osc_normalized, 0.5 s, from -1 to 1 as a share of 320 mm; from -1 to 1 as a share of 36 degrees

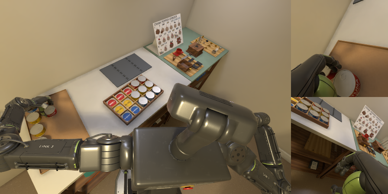R 276 -398 145, 7 5 -100, 92 38 9, 28, tips 15 25 124, 24 68 125, 6 69 125, -10 40 66, -22 39 59. L 394 650 50, -2 0 -100, -100 1 2, 73, tips 15 -3 124, 24 -91 126, 6 -91 126, -10 -41 66, -21 -39 60. Base. Camera -90 165 851, 59 -14 -80, -7 -99 12

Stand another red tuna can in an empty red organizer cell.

[0.001, 0.000, 0.000, 0.000, 0.000, 0.000, 0.41, 0.000, 0.000, 0.000, 0.000, 0.000, 0.000, 0.000, 0.000, 0.000, 0.000, 0.000, 0.000, 0.000, 0.000, 0.000, 0.000, 0.000, -0.023, 0.000, 0.000, 0.000, -0.21, 0.000, -0.010, 0.000, 0.000, 0.021, 0.000, 0.000, 0.025, 0.000, 0.000, 0.000, 0.000, 0.000, 0.000, 0.000, 0.000, 0.000, 0.000]
